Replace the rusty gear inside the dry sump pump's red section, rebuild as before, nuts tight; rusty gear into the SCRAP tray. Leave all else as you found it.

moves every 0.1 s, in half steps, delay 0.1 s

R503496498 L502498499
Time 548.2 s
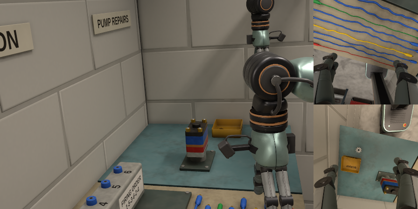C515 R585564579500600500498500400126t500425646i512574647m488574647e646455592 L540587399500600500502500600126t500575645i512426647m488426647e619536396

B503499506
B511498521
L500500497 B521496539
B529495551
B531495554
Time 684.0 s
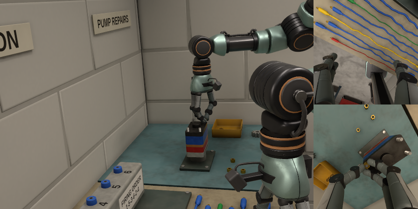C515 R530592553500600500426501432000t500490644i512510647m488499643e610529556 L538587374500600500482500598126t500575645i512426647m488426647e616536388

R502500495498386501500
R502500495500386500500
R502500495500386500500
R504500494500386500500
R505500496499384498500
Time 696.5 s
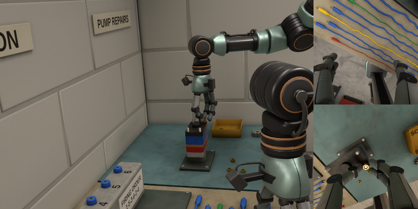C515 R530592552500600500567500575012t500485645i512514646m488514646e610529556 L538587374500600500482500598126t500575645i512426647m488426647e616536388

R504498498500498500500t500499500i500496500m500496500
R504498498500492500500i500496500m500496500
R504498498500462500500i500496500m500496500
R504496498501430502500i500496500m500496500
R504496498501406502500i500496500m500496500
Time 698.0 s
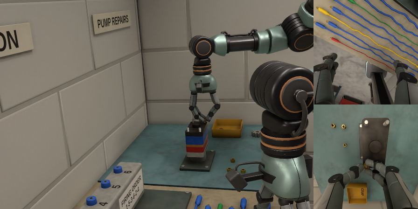C515 R531592552500600500401500512001t500488645i512507646m488504646e610529556 L538587374500600500482500598126t500575645i512426647m488426647e616536388

R502496499500388500500
R502496499500386500500
R502496499500386500500
R504496498500386500500
R504496498500384500500
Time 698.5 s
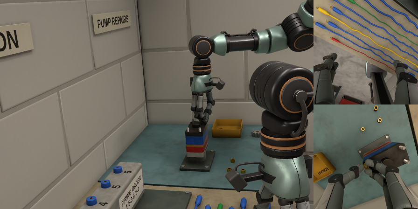C515 R530592552500600500442500419001t500488645i512507646m488504646e610529556 L538587374500600500482500598126t500575645i512426647m488426647e616536388

R504496498500384500500
R504496498500384500500
R504496498502386499500
R504496498502384499500
R504496498500382500500
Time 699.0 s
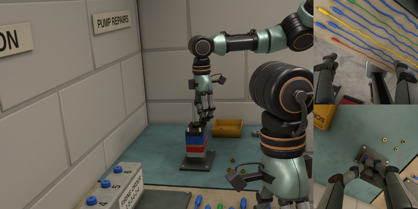C515 R530592552500600500543500410001t500488645i512507646m488504646e610529556 L538587374500600500482500598126t500575645i512426647m488426647e616536388

R504496498500386500500
R504496498500396500500
R504496498500412500500
R504496498500448500500
hold
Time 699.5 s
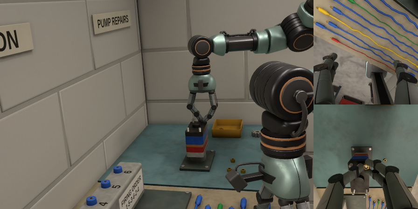C515 R530592552500600500599500485000t500488645i512507646m488504646e610529556 L538587374500600500482500598126t500575645i512426647m488426647e616536388

hold
hold
Rt500506498i500495498m500497499
R504496500500508500500t500501500i500499500m500499500
R504494500500538500500t500499500i500501500m500502500
R503494501501570502500t500498500i500503500m500503500
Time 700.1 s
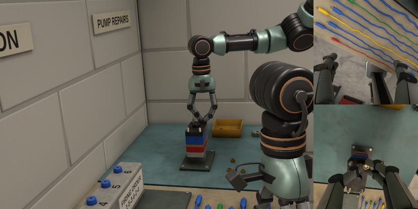C515 R530592552500600500600500491002t500487645i512507646m488504646e610529556 L538587374500600500482500598126t500575645i512426647m488426647e616536388

R503496501501594502500t500497499i500504499m500504499
R503496501500608500500t500495500i500508500m500509500
R502496499500614500500t500495500i500508500m500509500
R502496499500616500500t500498500i500505500m500508500
R504498498500612500500t500502500i500502500m500503500
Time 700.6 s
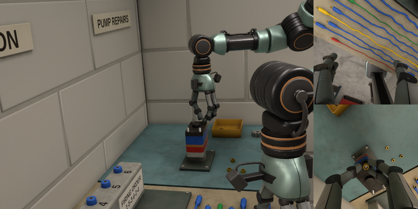C515 R530592552500600500558500418016t500481645i512514646m488513646e610529556 L538587374500600500482500598126t500575645i512426647m488426647e616536388

R504498498500614500500
R504498498500614500500
R504498498500612500500
R504498498500614500500
R502496499500614500500
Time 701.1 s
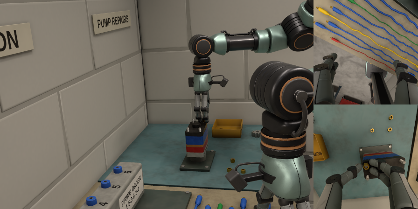C515 R531592552500600500457500410016t500483645i512516646m488516646e610529557 L538587374500600500482500598126t500575645i512426647m488426647e616536388

R502496499500614500500
R502498499500614500500
R504498498500614500500
R503498497500614500500
R503496497502614499500
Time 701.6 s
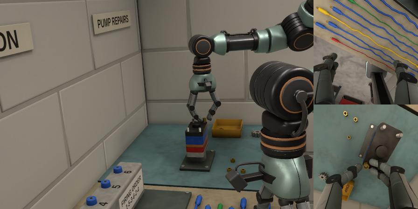C515 R531592552500600500400500494016t500483645i512516646m488516646e610529557 L538587374500600500482500598126t500575645i512426647m488426647e616536388

R502496499502614499500
R502498499501614502500
R502498499501614502500
R501498497500612500500
R501496497500614500500
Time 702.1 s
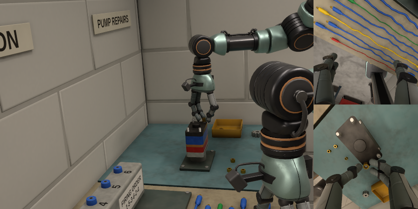C515 R530592552500600500455500590016t500483645i512516646m488516646e610529556 L538587374500600500482500598126t500575645i512426647m488426647e616536388

R502498499500614500500
R502498499501614502500
R502496499501602502500
R504496498500586500500
R504500498500558500500
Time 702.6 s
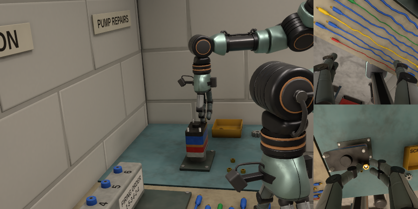C515 R530592552500600500544500590016t500483645i512516646m488516646e610529556 L538587374500600500482500598126t500575645i512426647m488426647e616536388

R502502499500528500500
R502500499500512500500
hold
hold
R504496498500506500500t500504500i500497500m500497500
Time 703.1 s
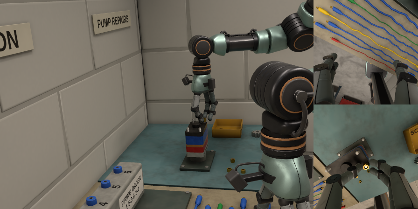C515 R530592552500600500568500573016t500483645i512516646m488516646e610529556 L538587374500600500482500598126t500575645i512426647m488426647e616536388

R504498498500514500500t500505500
R502498499t500505500i500496500m500496500
R502498499500502500500t500499500i500496501m500496501
R503498501500496500500t500499500i500496501m500496501
R503498501500490500500i500496500m500495500
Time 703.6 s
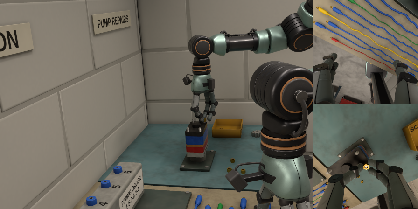C515 R530592552500600500572500569009t500486646i512512646m488513646e610529556 L538587374500600500482500598126t500575645i512426647m488426647e616536388

R504496498500462500500i500494500m500494500
R504496498500430500500i500494500m500494500
R504498498500404500500t500503499i500499499m500499499
R504498498501392502500t500507497i500497497m500497498
R503498497500388500500t500512495i500494496m500495497
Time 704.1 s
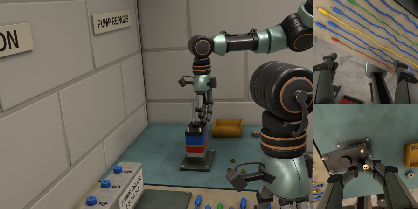C515 R530592552500600500532500595005t500485646i512507647m488506647e610529556 L538587374500600500482500598126t500575645i512426647m488426647e616536388

R504496498500384500500t500513495i500491496m500493497
R503496501500386500500i500491496m500493497
R503496501500382500500i500490496
R503496501500382500500m500493497
R503496501498384501500
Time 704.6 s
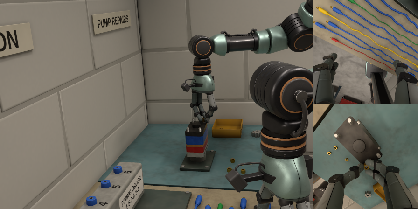C515 R531592552500600500433500574001t500488645i512507646m488505646e610529556 L538587374500600500482500598126t500575645i512426647m488426647e616536388

R502496499498384501500
R502496499500386500500
R502496499500384500500
R502496499500386500500
R502496499500386500500
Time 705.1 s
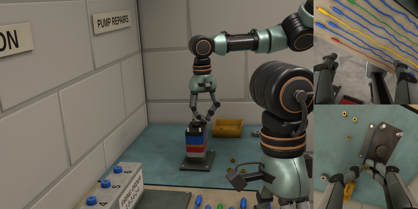C515 R531592552500600500403500475000t500489645i512507646m488505646e610529556 L538587374500600500482500598126t500575645i512426647m488426647e616536388

R502496499500382500500
R501496497500384500500
R501496497500382500500
R503494497500386500500
R504494498500386500500
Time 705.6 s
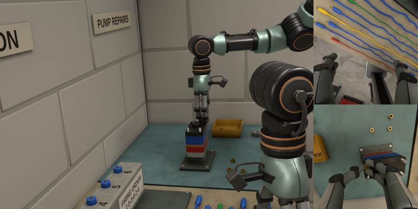C515 R530592552500600500475500403000t500488645i512507646m488505646e610529556 L538587374500600500482500598126t500575645i512426647m488426647e616536388

R504492498500396500500
R504494498500414500500
R504496498500448500500
hold
hold
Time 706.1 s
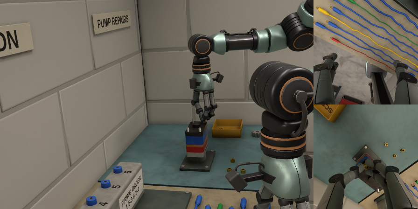C515 R530591552500600500555500416000t500489645i512507646m488505646e610529556 L538587374500600500482500598126t500575645i512426647m488426647e616536388

hold
R504484498
R506474498
R514476492500510500500
R526490484500520500500
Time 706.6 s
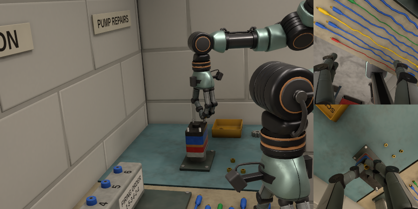C515 R530589552500600500556500417000t500489645i512507646m488505646e610528558 L538587374500600500482500598126t500575645i512426647m488426647e616536388

R542516475500534500500
R555540467500546500500
R571558458500558500500
R580568452500568500500
R581570451500570500500
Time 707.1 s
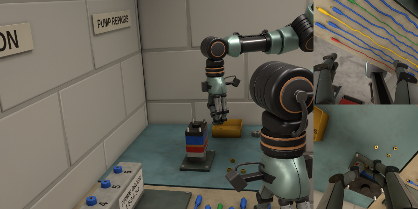C515 R542596545501600500523500403000t500489645i512507646m488505646e621531558 L538587374500600500482500598126t500575645i512426647m488426647e616536388

R576566454501564502500
R560564463501552502500t500511495i500489496m500494498
R542562475500536500500
R526562484499522498500
R512552493500510500500
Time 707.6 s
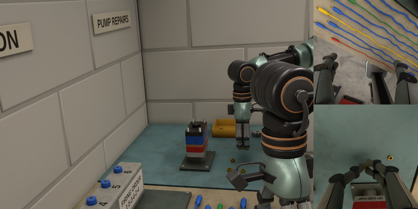C515 R560614534500600500471500404000t500489645i512507646m488505646e636538548 L538587374500600500482500598126t500575645i512426647m488426647e616536388

R504534498
R502520499
R502508499
hold
hold
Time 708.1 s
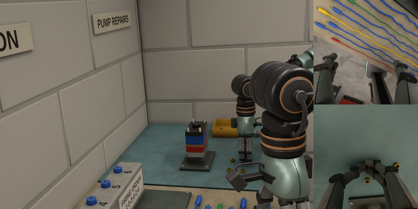C515 R561623533500600500467500406000t500489645i512507647m488505646e636540543 L538587374500600500482500598126t500575645i512426647m488426647e616536388

R503498501500498500500t500508497i500492496m500495498
Rt500503499i500497499m500498499
Rt500499500i500501500m500501500
R502494499t500498500i500502500m500502500
R502484499500502500500t500497500i500503500m500504500
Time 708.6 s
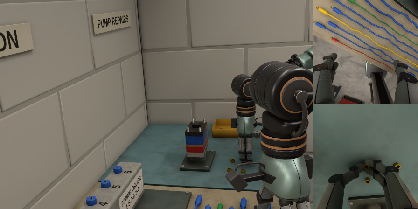C515 R561623534500600500468500405003t500487645i512508647m488506646e636540544 L538587374500600500482500598126t500575645i512426647m488426647e616536388

R502468499t500496500i500504500m500505500
R500444500500502500500t500488500i500515499m500517500
R498422501500508500500t500481500i500522499m500523500
R486406504500524500500t500475500i500526500m500527500
R472402506500546500500t500478500i500523500m500523500
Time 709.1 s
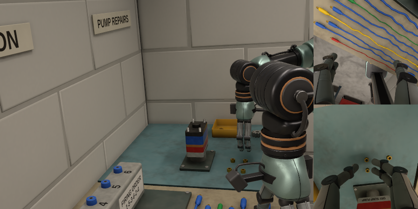C515 R560609534500600500463500407037t500471646i512526646m488525646e637537549 L538587374500600500482500598126t500575645i512426647m488426647e616536388

R450404511500574500500t500488500
R430414515500600500500i500507500
R410438519500612500500
R397460523500614500500
R398482522500604500500
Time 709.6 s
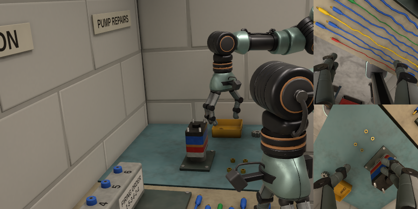C515 R542588538500600500407500464071t500455646i512544647m488543646e622532556 L538587374500600500482500598126t500575645i512426647m488426647e616536388

R408492518501592502500
R434496513501564502500
R465498509501538502500
R486498504501518502500
R498498501
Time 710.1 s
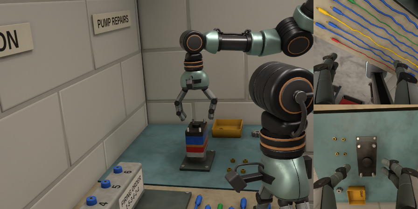C515 R523587542501600500403501526071t500455646i512544647m488543646e603531548 L538587374500600500482500598126t500575645i512426647m488426647e616536388

hold
hold
hold
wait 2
R502510499
R502526499
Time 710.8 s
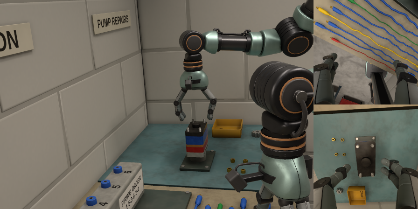C515 R523587542500600500403500526071t500455646i512544647m488543646e603531547 L538587374500600500482500598126t500575645i512426647m488426647e616536388

R501550497
R502570499
R502574499
R504568498
R504546498
